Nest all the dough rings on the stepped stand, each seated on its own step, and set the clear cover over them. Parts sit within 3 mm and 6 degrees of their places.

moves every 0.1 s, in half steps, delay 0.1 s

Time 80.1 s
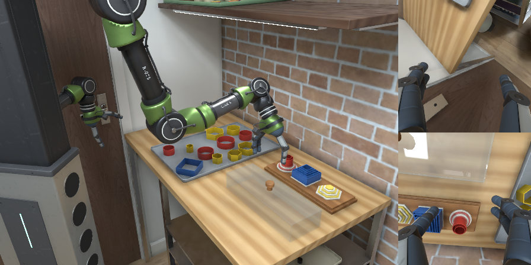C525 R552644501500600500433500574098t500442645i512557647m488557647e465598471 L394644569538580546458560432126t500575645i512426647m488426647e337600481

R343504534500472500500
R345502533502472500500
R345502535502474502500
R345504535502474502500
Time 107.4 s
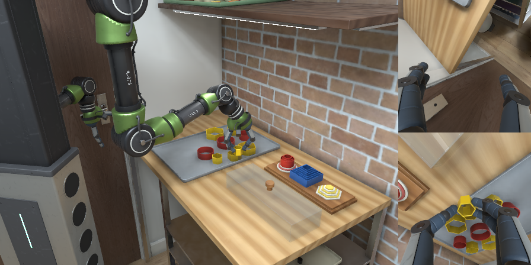C525 R531645518501599515400499510025t500479645i512521646m488521646e445600459 L394644569538580546458560432126t500575645i512426647m488426647e337600481

R613488410498552500500
R611488410498552500500
R613486410498552498500
R613486410498552498500
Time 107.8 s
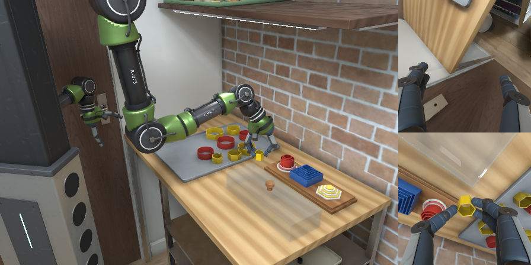C525 R549644504504599513407499537025t500479645i512521646m488521646e453600464 L394644569538580546458560432126t500575645i512426647m488426647e337600481

R615486409498552498500
R616486407500552498500
R616486407500550498500
R616486405500550498500
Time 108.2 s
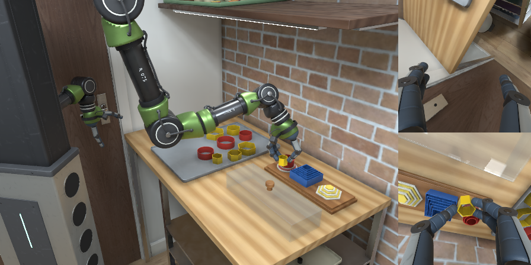C525 R568642491508599511421499561025t500479645i512521646m488521646e466598467 L394644569538580546458560432126t500575645i512426647m488426647e337600481

R616486405498546498500
R616486407498544500500
R607490415498540500500
R595498424500534500500
